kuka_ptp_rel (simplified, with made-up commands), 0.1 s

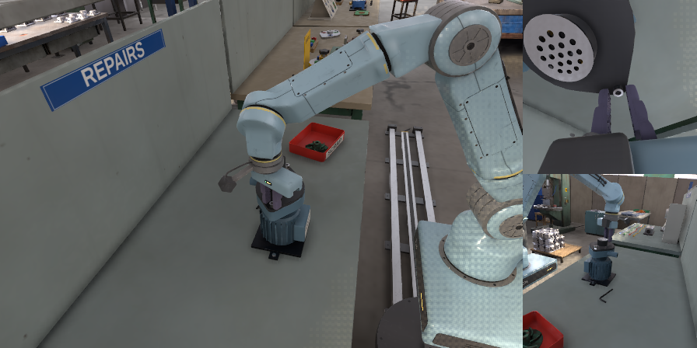R joints -10 25 7 94 -23 73 115, 550 134 183, -1 1 -100, -89 46 1, 20. Torso joints 412. Camera 388 629 648, 26 -75 -61, -96 -29 -6

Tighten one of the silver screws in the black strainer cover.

PTP_REL {A1 1.54, A2 0.30, A3 2.50, A4 -0.19, A5 -1.44, A6 0.31, A7 -10.50}
